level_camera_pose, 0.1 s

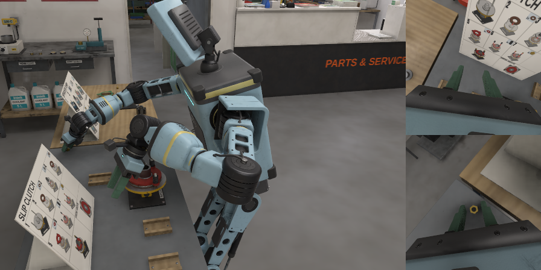R -654 839 1535, -53 81 26, 44 0 90, 34. L -248 601 852, -47 86 -22, -43 0 90, 45. Base. Camera 855, 1 44 90, 100 -2 0
R337710634447581526544500590034 L438650463453586478457500590045 B500500500

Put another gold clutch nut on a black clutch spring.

R337710634447581526544500590013
